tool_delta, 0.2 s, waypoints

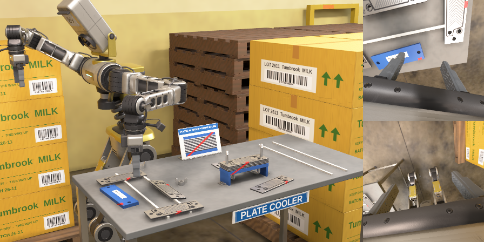R -696 330 1984, 0 100 0, -47 0 88, 110. L -154 526 1432, 0 100 0, 9 0 -100, 74. Base. Camera 658, 0 25 97, 100 2 0

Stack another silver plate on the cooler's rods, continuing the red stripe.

R500500500 L536523525500500484500 B500500500
